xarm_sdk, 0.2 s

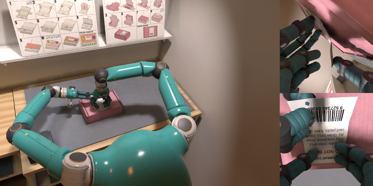R 498 2 101, 8 -2 -100, 5 -100 2, 28, tips 0 -23 146, 12 22 147, -12 21 146. L 563 32 127, -20 -95 -25, 79 0 -61, 20, tips 0 20 146, 12 -18 146, -12 -18 146. Base. Camera -293 276 1024, 60 -40 -69, -44 -89 13
right.set_servo_cartesian([497.8, 2.2, 101.0, 178.8, -4.6, 2.7])
right.set_gripper_position(186)
right.move_thumb(0.0, -23.2, 145.7)
right.move_index(11.5, 21.7, 146.6)
right.move_middle(-11.5, 21.4, 146.2)
left.set_servo_cartesian([563.1, 31.9, 126.6, -112.4, 48.4, 151.1])
left.set_gripper_position(135)
left.move_thumb(0.0, 19.5, 145.9)
left.move_index(11.5, -17.6, 146.0)
left.move_middle(-11.5, -17.5, 146.1)
base.move(0.0, 0.0, 0.0)

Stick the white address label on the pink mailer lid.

right.set_servo_cartesian([498.4, 1.4, 91.0, 178.9, -4.7, 2.7])
right.set_gripper_position(190)
right.move_thumb(0.0, -23.5, 145.8)
right.move_index(11.5, 22.1, 146.7)
right.move_middle(-11.5, 21.5, 146.5)
left.set_servo_cartesian([563.3, 31.7, 126.6, -112.5, 48.6, 151.1])
left.set_gripper_position(133)
left.move_thumb(0.0, 19.5, 146.0)
left.move_index(11.5, -17.9, 146.1)
left.move_middle(-11.5, -17.9, 146.2)
